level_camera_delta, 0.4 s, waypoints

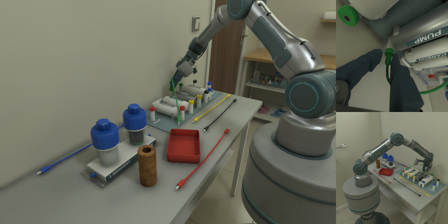R 28 414 1131, -52 85 -11, 9 -7 -99, 25. Base. Camera 508, 0 46 89, 100 0 0

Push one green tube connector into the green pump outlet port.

R508498501499500500500 B500500500
